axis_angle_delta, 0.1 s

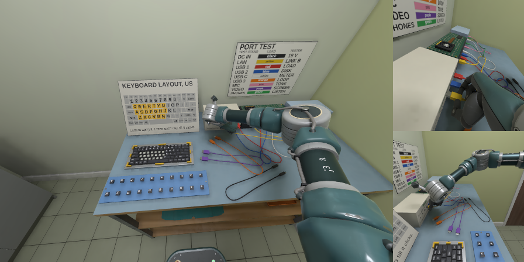R 666 -223 41, 38 -6 -92, -8 -100 3, 3, tips 18 33 107, 18 59 109, 6 45 63, -10 43 56, -22 42 51. Base. Head -4 45. Camera 133 -9 569, 70 -5 -71, -7 -100 0

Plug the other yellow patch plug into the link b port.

position: 0.6 0.0 0.0; rotation: 0.56 -0.28 -0.78 1.1; gripper: 0.0; thumb: 0.2 2.2 -1.4; index: 0.5 -2.2 -1.5; middle: 0.0 0.0 0.0; ring: 0.0 -0.1 0.0; little: 0.1 -0.1 0.1
base: 0.0 0.0 0.0
